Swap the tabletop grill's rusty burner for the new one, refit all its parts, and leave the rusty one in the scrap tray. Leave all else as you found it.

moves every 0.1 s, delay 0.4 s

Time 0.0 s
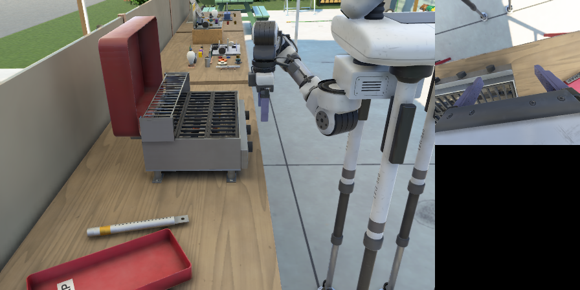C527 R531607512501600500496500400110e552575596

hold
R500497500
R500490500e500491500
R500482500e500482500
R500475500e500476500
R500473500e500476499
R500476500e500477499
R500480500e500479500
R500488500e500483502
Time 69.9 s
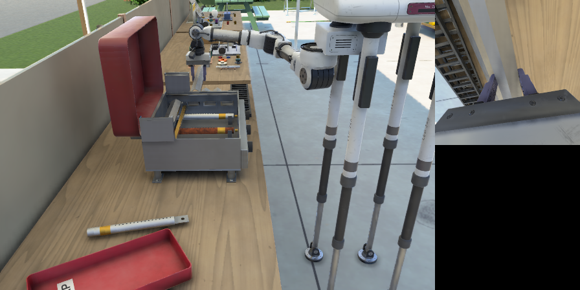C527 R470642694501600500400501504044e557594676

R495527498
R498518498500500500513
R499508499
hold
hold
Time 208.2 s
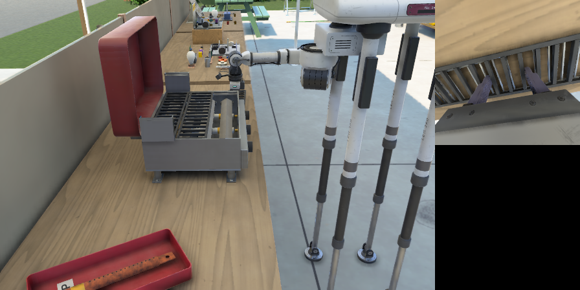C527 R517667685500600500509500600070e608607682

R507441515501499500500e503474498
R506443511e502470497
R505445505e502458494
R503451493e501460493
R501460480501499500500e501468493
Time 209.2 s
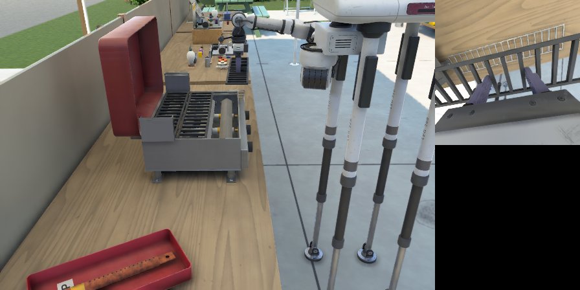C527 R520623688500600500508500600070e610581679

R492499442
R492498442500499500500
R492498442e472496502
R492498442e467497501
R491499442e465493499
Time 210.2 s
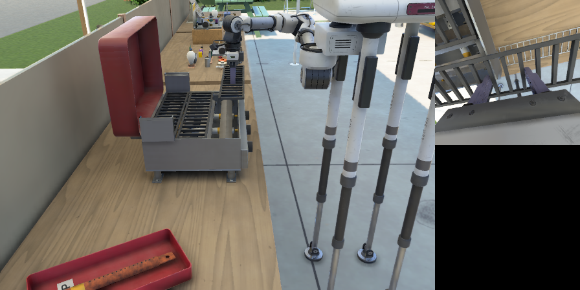C527 R512620632500600500507500600070e591571678

R491498442e444500483
R492498442e442505479
R492498442499499500500e444502474
R492499442e448499470
R492501445e449505468
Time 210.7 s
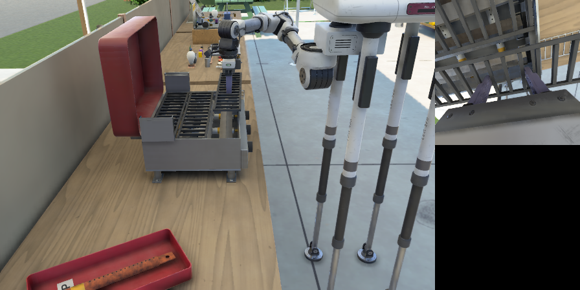C527 R507620600500600501507499600070e561568672

R494505456e458510472
R495509469e472508480
R498507485e488502490
Re497499497
R500497500
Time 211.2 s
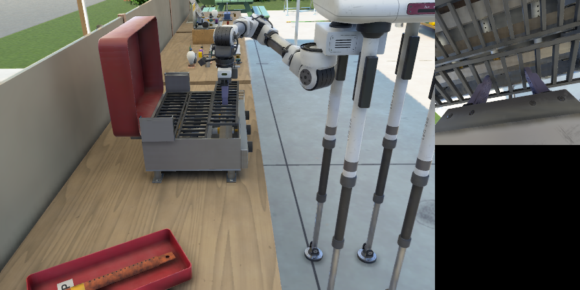C527 R503621575500600501506499600070e539569660

hold
hold
R501501500500499498500
R502504500500498496500
R502506500
R501506500
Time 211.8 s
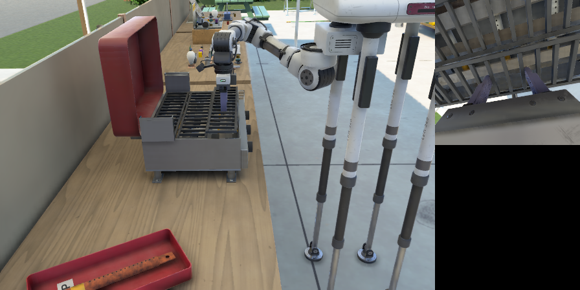C527 R502624569500600500506500600070e531571655

R500503500
R499500501
R499499500
R499501500500500501500
R500503500500500503500
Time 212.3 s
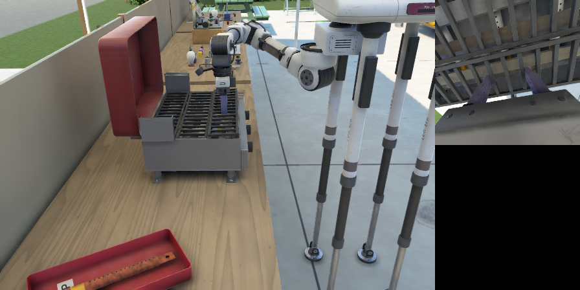C527 R503627569504600500504500600070e530573655

R500504500500500504500
hold
hold
hold
R501500500499500500513
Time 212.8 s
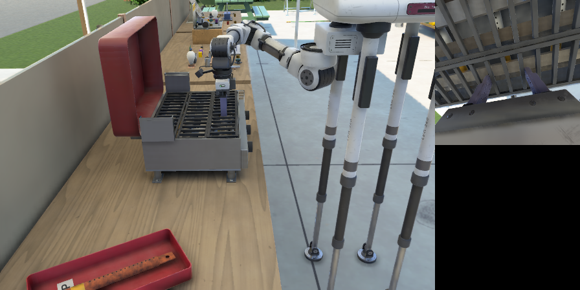C527 R502629569502600500504500600070e530573655

hold
hold
R500500500
hold
R500501500500500500500
hold
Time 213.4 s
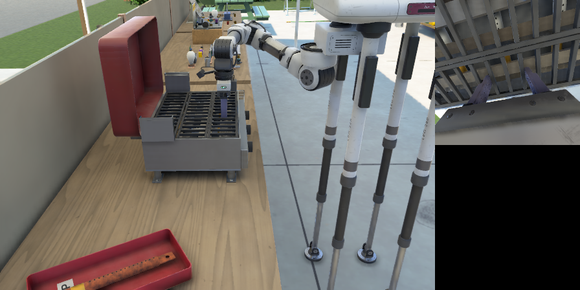C527 R503630569500600500504500600070e531573655

R500500500
hold
hold
hold
hold
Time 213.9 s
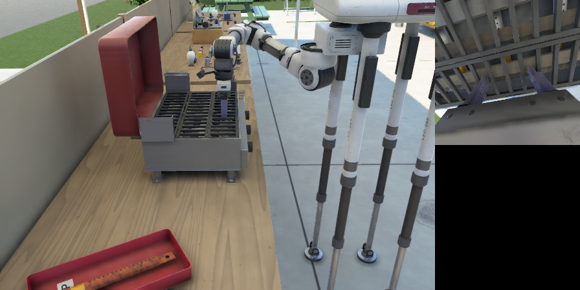C527 R503630569500600500504500600083e531573656

hold
R500501500
hold
R500501500
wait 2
R501489504
R502480511
R504478529
R506484545
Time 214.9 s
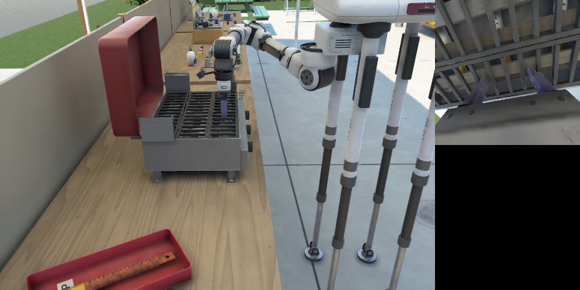C527 R503630569500600500504500600083e531573656

R507490557
R508493560500500500486
R508496560501501500500e549518532
R509497560e554508526
R508497560e558500521
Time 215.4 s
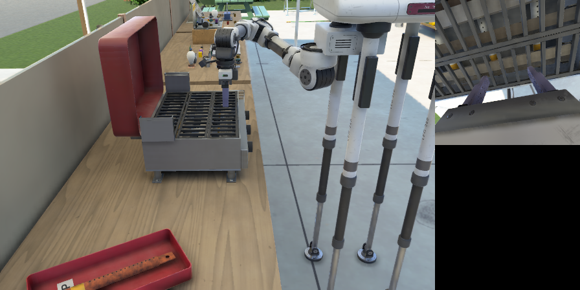C527 R505622585500600499504501600083e545574666

R508497561e557502517
R508501560e554503512
R508506560e553502508
R508513558e547508506
R508520556501501500500
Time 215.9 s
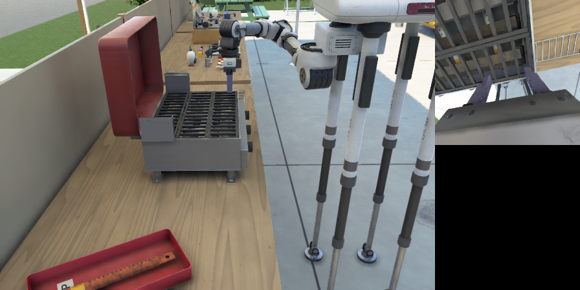C527 R509620612499600500505500600069e567577677

R506529553
R506533551
R506536548
R506537548500501500500
R506538548
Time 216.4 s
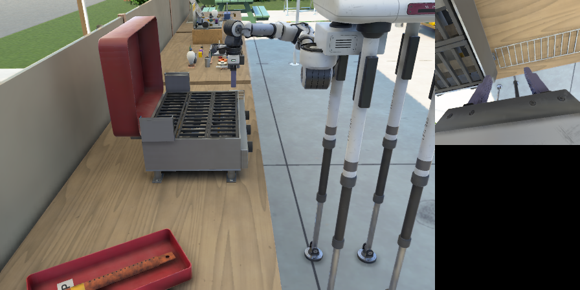C527 R514628644500600500505500600069e595585682

R507538548
R506537547
R506536546
R505532540
R504525532
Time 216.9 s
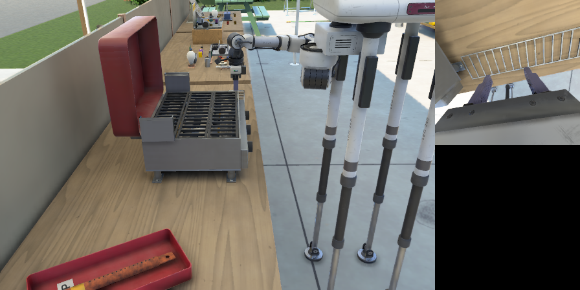C527 R517645666500600499506501600069e605595682

R502514518
R501505507501501500500
hold
hold
R501511500
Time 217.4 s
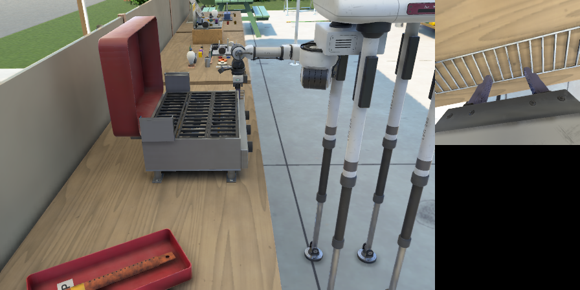C527 R520661685500600499506501600069e611604681

R502522501
R502523501
R501515500
R500507500
hold
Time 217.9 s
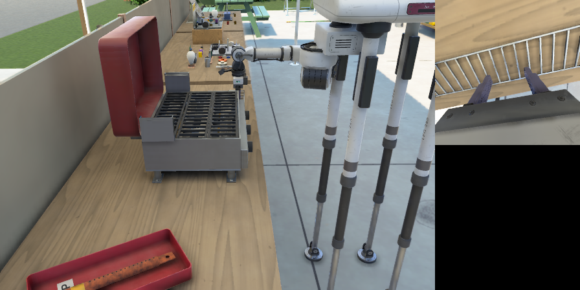C527 R521665686500600500507500600069e611606681

hold
R500502500500500500460
R500502500500500500460
R500502500501500500460
R500502500501500500460
R500502500500500500490
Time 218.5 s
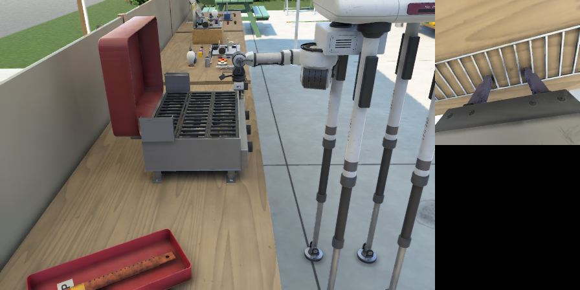C527 R521669686500600500507500600069e612608681

R500502501500500500490
R500502501500500500490
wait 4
R500493507
R500481514
R502463517
R505449516
R506442513501500500500e503475499
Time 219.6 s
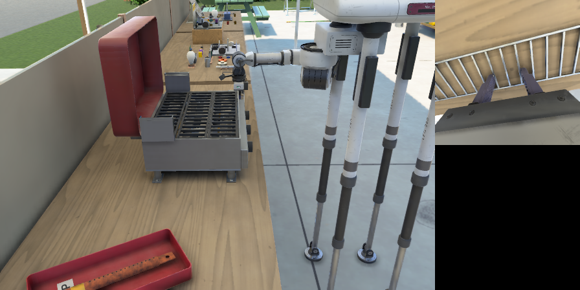C527 R521669686500600500507500600056e612608681

R507440509
R506441504
R504441500e501455494
R497445490e497454493
R491451479
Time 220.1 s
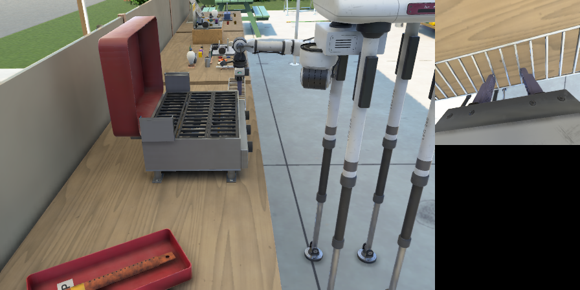C527 R522651693500600500507500600056e612599681

R483464466
R478474457
R474481451
R473484448
R472486448
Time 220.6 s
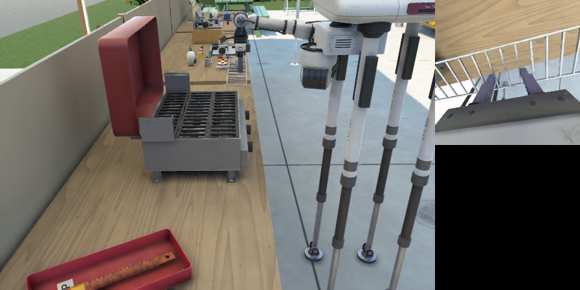C527 R523623691500600500507500600056e611580678

R473487448
R473487448499499501500e463492498
R473486448e460493496
R472487448
R472488448
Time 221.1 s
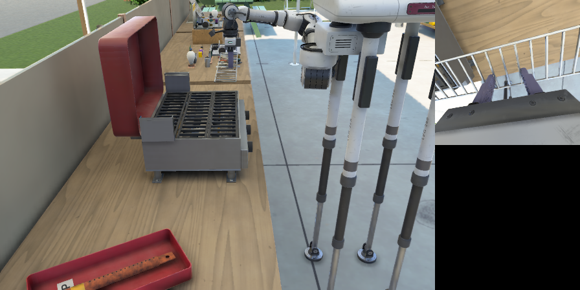C527 R510612667500600501507499600056e598571678

R472489447
R473491447
R472493447e453494483
R472494448e451499481
R472496448e447508480
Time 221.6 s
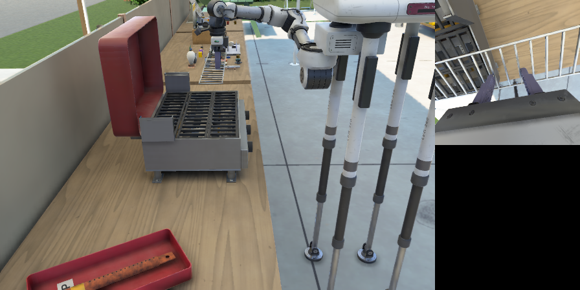C527 R495606641500600500506500600056e578565675

R472497447e449506476
R472498446e453501471
R472498447
R472498447
R471499447
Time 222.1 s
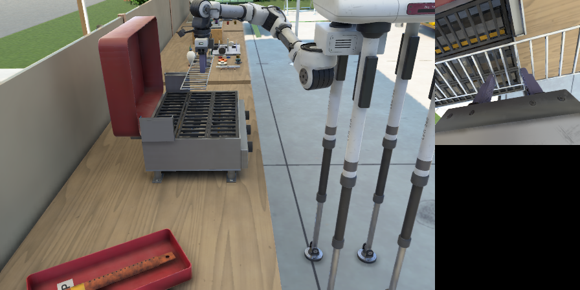C527 R481603615500600500507500600056e554562666

R472500447
R473502450
R478506460
R484510472
R492508486499500500500
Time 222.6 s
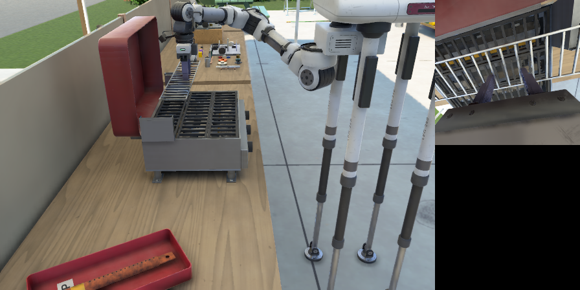C527 R465602586500600501506499600056e527561645

hold
R500500500
hold
hold
R499505501500499500500
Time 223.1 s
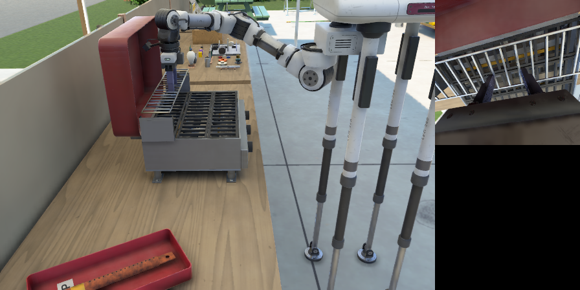C527 R456606571500600500506500600056e519563634

R499510501500498500500
R499512501
R499509500
R500505500
hold
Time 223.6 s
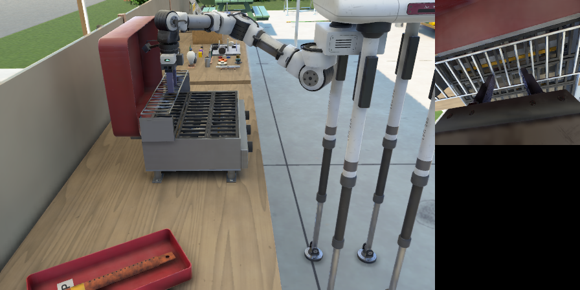C527 R456607571500600500506500600056e519563634

hold
hold
R500501500499500500513
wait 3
R500500500
hold
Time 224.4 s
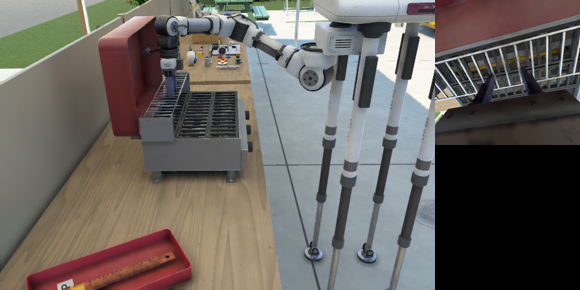C527 R456610571500600500504500600056e519565635

hold
hold
R501486500
R505473500
R518466499
R533471499e512491511
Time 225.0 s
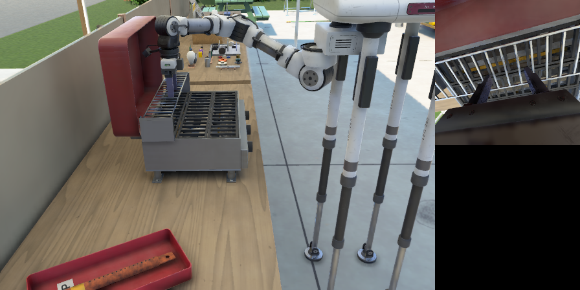C527 R456610571500600500505500600069e519565635

R546476499e513498519
R550482499e515498520
R546486499501500500500e516493517
R537490500
R522495500
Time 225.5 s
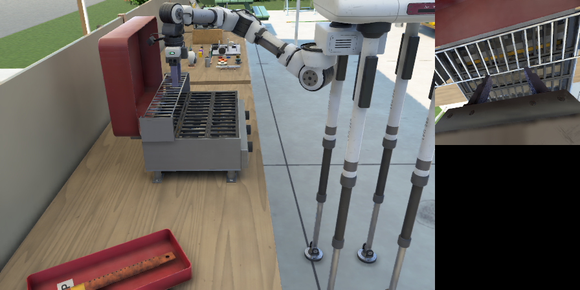C527 R463599570500600500505500600069e522560636

R508499500
hold
hold
hold
hold
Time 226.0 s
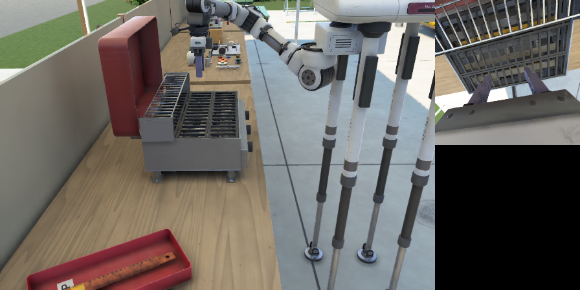C527 R482592570499600500505500600069e529558644

hold
hold
hold
hold
hold
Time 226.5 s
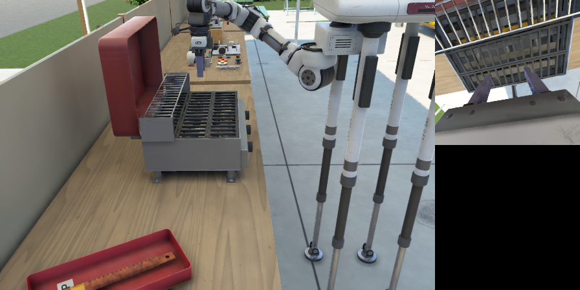C527 R483592570500600500505500600069e529558644

hold
hold
hold
hold
hold
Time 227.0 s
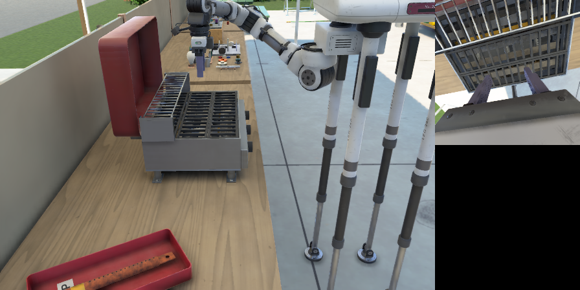C527 R483592570500600500505500600069e529558644

done
